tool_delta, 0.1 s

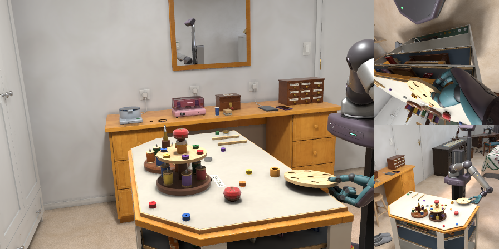R 394 400 893, -76 -6 65, -4 100 4, 1, tips 16 38 124, 23 55 125, 6 53 125, -10 40 60, -21 40 54. Base. Camera 432, -1 23 97, 100 5 0

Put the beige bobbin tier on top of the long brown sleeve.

R499461518502497501499t501513495i499494498m499491495r500501497l500501498 B500500500
